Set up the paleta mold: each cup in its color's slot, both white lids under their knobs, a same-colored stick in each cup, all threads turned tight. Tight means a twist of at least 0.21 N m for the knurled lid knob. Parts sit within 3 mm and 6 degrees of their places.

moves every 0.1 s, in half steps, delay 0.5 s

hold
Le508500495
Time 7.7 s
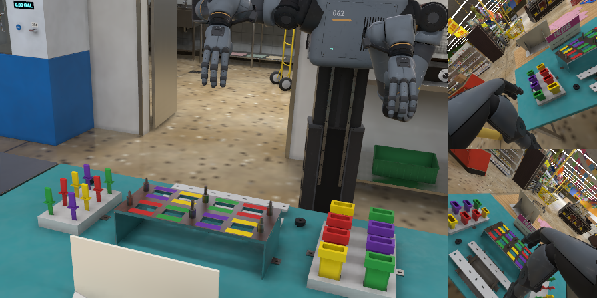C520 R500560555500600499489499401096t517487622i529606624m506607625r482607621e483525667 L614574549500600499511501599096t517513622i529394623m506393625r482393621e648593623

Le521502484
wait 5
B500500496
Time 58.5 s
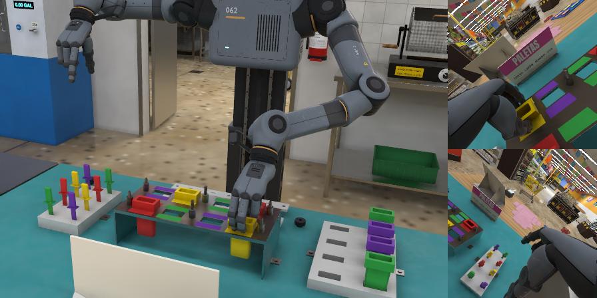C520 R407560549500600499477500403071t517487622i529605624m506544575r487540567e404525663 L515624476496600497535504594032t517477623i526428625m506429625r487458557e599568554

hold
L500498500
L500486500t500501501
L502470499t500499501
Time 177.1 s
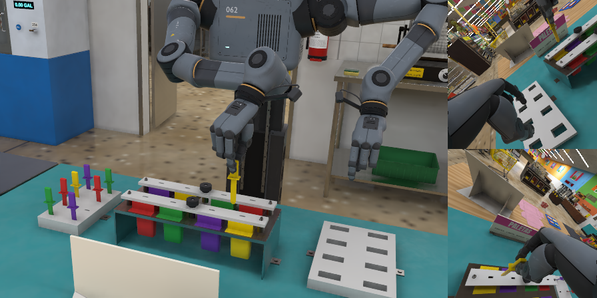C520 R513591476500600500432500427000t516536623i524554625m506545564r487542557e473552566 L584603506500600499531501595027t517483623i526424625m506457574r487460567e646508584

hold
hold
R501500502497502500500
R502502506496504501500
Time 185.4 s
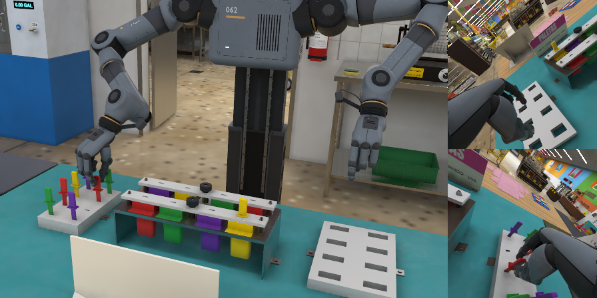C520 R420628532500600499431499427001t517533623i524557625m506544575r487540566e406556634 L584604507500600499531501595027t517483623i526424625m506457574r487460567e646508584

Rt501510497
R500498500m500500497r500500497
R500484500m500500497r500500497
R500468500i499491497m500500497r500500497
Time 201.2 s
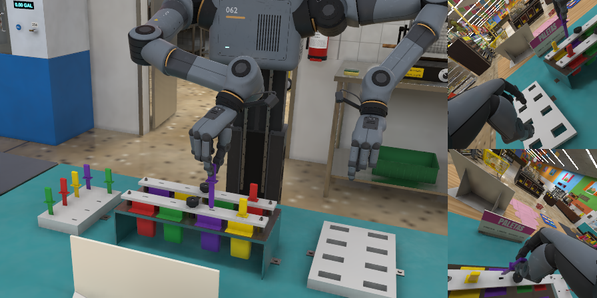C520 R499595482499600493428494430000t517537623i524555625m506545563r486543556e449543565 L584603507500600499531501595027t517483623i526424625m506457574r487460567e646508584

R498508501500502500500
R498508501
R501506502
hold
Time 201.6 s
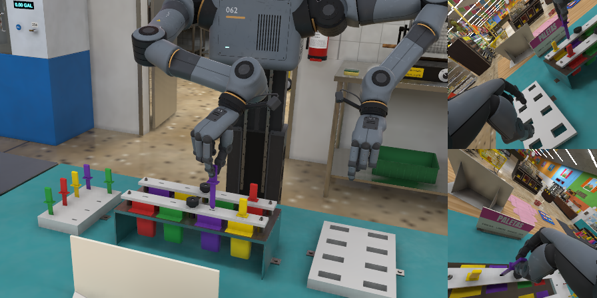C520 R500596483498600496426495433000t517537623i524555625m506545563r486543556e452544564 L584604506500600499531501595027t517483623i526424625m506457574r487460567e646508584

R500502500
hold
hold
R500510500
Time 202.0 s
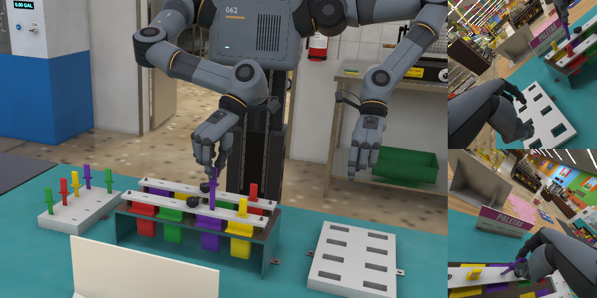C520 R499597483498600496425496434000t517537623i524555625m506545563r486543556e452544565 L584604507500600499531501595027t517483623i526424625m506457574r487460567e646508584

R500522500
R498536501
R498546501500498500500
R501548502500496500500
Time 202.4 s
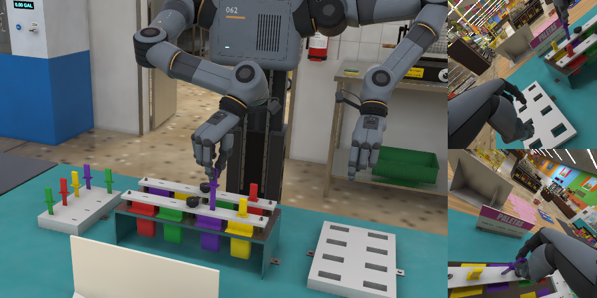C520 R499598483498600496425496434000t517537623i524555625m506545563r486543556e452545565 L584604507500600499531501595027t517483623i526424625m506457574r487460567e646508584

R501544504500494500500e502512506
R501534504500494500500e498506504
R498522501499496498500
R500512500
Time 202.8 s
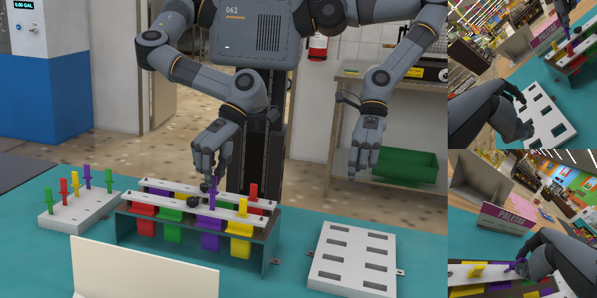C520 R499605483498600496425496434000t517537623i524555625m506545563r486543556e454548565 L584604507500600499531501595027t517483623i526424625m506457574r487460567e646508584

hold
R500500503
Rt501509497
hold
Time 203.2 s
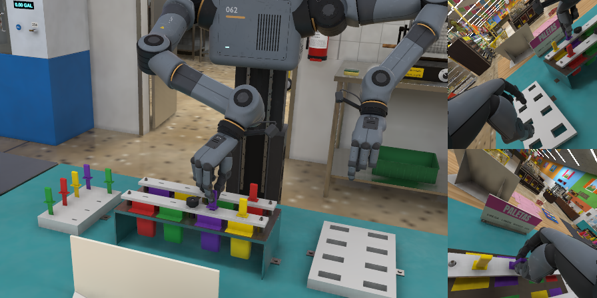C520 R500612483498600496428496431000t517537623i524555625m506545563r486543556e454550566 L584604507500600499531501595027t517483623i526424625m506457574r487460567e646508584

Rt501507498i499493497
Rt501502499i500498499
Rt501499500i500501500
Rt501499500i500501500
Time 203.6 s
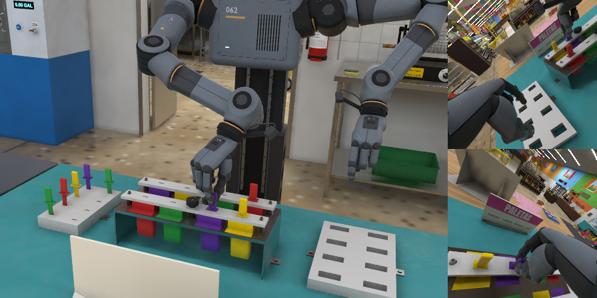C520 R500613483498600496428496431000t517537623i524555625m506545563r486543556e454550566 L584604507500600499531501595027t517483623i526424625m506457574r487460567e646508584

R500500500t501498500i500502500
Rt500498500i500502500
Rt500494500i500507500m500499502r500499502
Rm500499505r500499505
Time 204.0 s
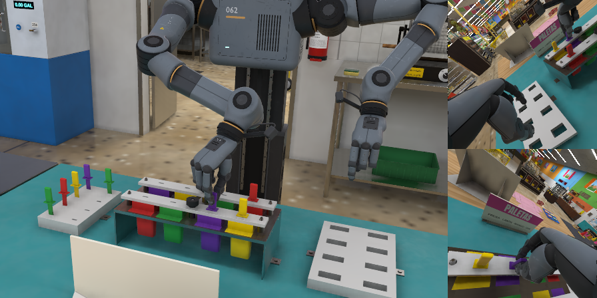C520 R500613483498600496428496431000t516536623i524556625m506545563r486543556e454550567 L584604507500600499531501595027t517483623i526424625m506457574r487460567e646508584

Rm500500506r500499505
Rm500500506r500499505
Rm500500506r500499505
Rm500499505r500499504
R500496500r500499503
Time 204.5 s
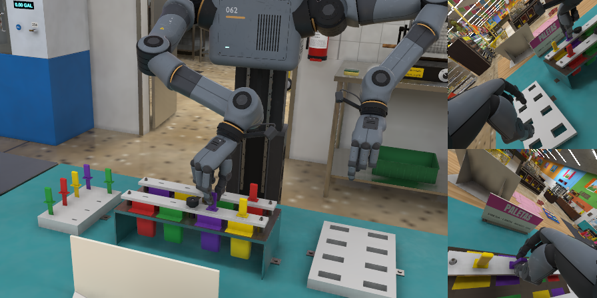C520 R500613483498600496428496431005t517531623i525561625m506545565r486542557e454550567 L584604507500600499531501595027t517483623i526424625m506457574r487460567e646508584

R500484500
R497472503
R488460510
R473454524
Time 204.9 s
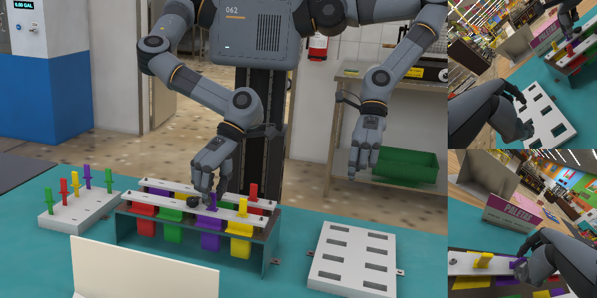C520 R500613483498600496428496431009t517529623i525564625m506544573r487541564e454550567 L584604507500600499531501595027t517483623i526424625m506457574r487460567e646508584

R449462542501498502500
R429478558503498500500e412492538
R418492567e406490549
R418502570
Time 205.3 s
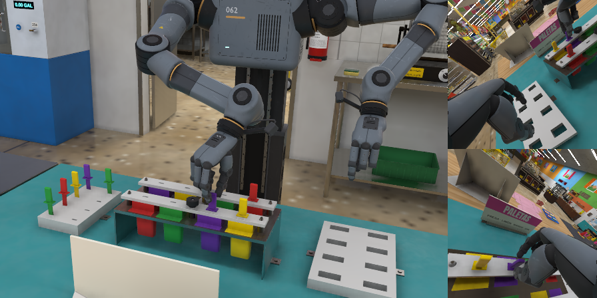C520 R499609484498600496428496431008t517529623i525564625m506543575r487540566e451548567 L584604506500600499531501595027t517483623i526424625m506457574r487460567e646508584

R418510570502498499500
R419514569
R419516569503498500500e427488575
R419516569e434478575
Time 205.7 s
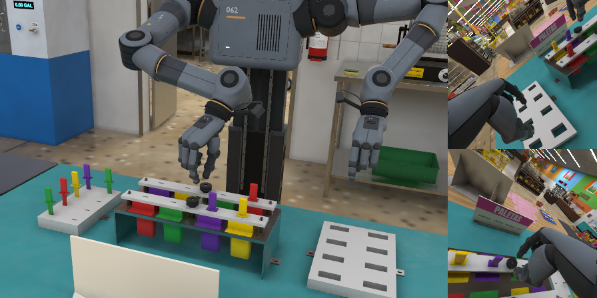C520 R488602493498600496429496430008t517529623i525564625m506543575r487540566e434546574 L584604506500600499531501595027t517483623i526424625m506457574r487460567e646508584

R419518569e438474579
R419518569502498499500e445472584
R419516569e452466586
R421516567502498499500e459460585
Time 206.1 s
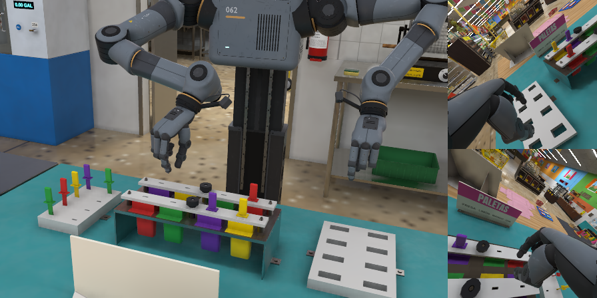C520 R470604508499600496429497429008t517529623i525564625m506543575r487540566e417545589 L584604507500600499531501595027t517483623i526424625m506457574r487460567e646508584

R421518567e466456585
R424520565e474452578
R427522562503498500500
R432526559
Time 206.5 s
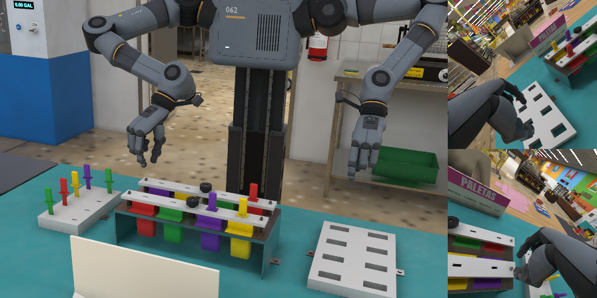C520 R453607522500600497430497428008t517529623i525564625m506543575r487540566e405539607 L584604507500600499531501595027t517483623i526424625m506457574r487460567e646508584

R444530548
R455532537
R474530522
R489524509
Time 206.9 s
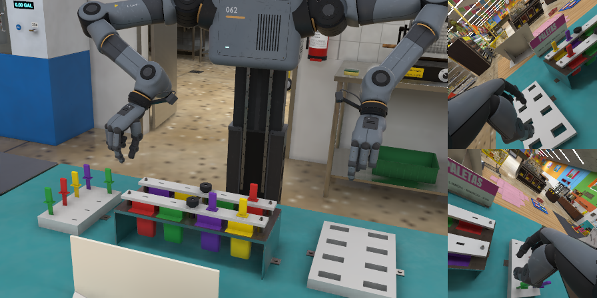C520 R436611536500600497431498428008t517529623i525564625m506543575r487540566e399529624 L584603507500600499531501595027t517483623i526424625m506457574r487460567e646508584

R498514501
hold
hold
hold
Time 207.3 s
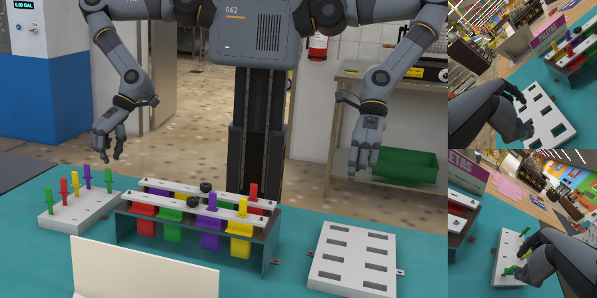C520 R424619546500600498432499427008t517529623i525564625m506543575r487540566e398525632 L584603507500600499531501595027t517483623i526424625m506457574r487460567e646508584

hold
R499508496502498499500
R499518493
R499528493
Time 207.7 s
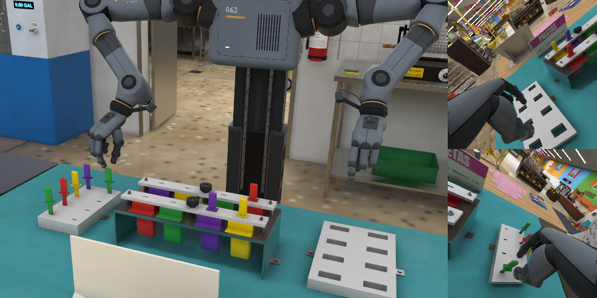C520 R424620546500600498431499427008t517529623i525564625m506543575r487540566e398526631 L584604507500600499531501595027t517483623i526424625m506457574r487460567e646508584

R500532497t500501500i500498500
R500528500t500503500i499496500
R500518500
R500510500t500503500i499495500
Rt500503500i500495500
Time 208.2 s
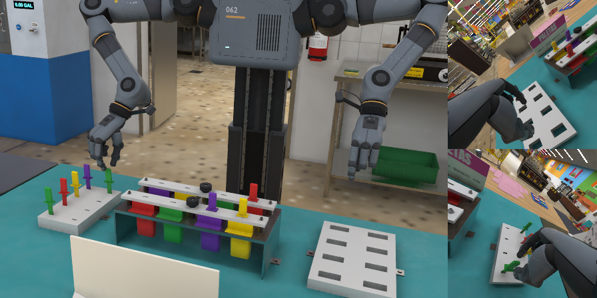C520 R424624545501600499432500427008t517529623i525564625m506543575r487540566e398529630 L584604507500600499531501595027t517483623i526424625m506457574r487460567e646508584

Ri499495500
Rt500503501i499495500
Ri499495500
Rt500501500i500498499
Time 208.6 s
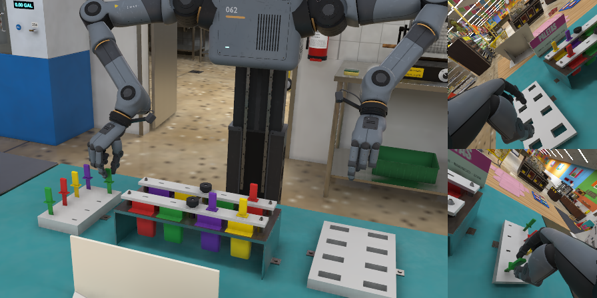C520 R424628545501600499432500427003t517532623i525559625m506543575r487540566e399532629 L584603507500600499531501595027t517483623i526424625m506457574r487460567e646508584

Rt501504498i500495497m500500499r500500499
Rt501509497i499492496m500500497r500500497
R500498500t501510496i499491496
R500484500i499491497m500500497r500500497
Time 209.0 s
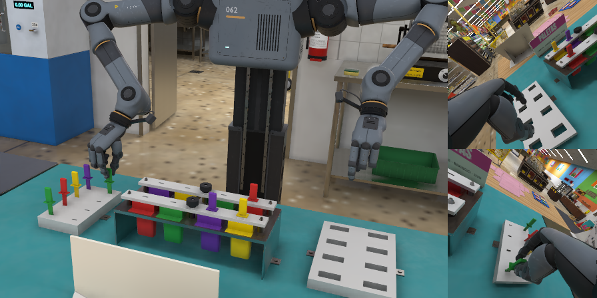C520 R424628545501600499432500427000t517534624i524555626m506543575r487540566e399532629 L584604507500600499531501595027t517483623i526424625m506457574r487460567e646508584

R500466500t502509497m500500497r500500497
R502446499m500500497r500500497
R507430496i499491496m500500497r500500497
R527420486e498462494
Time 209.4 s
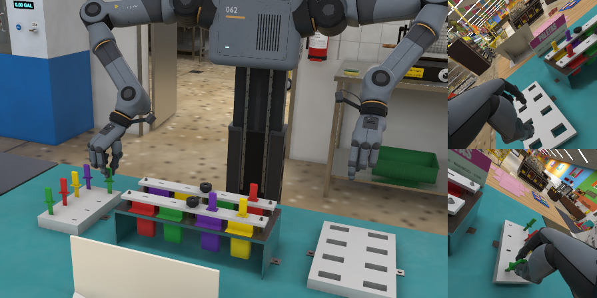C520 R424628545501600499432500427000t516535623i524553624m506544572r487540564e399532629 L584604507500600499531501595027t517483623i526424625m506457574r487460567e646508584

R550418472t503509498m500500497r500501497
R569428461501502502500
R581442454498502501500m500500497
R590454449498502501500m500501498r500501499
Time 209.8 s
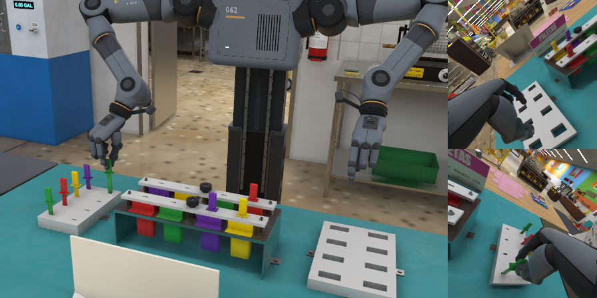C520 R425616544500600499432499427000t516535623i524553624m506544568r487540560e398526631 L584603507500600499531501595027t517483623i526424625m506457574r487460567e646508584

R593462450498502501500e523542409
R595466448498502501500
R595470448498502501500
R596472450
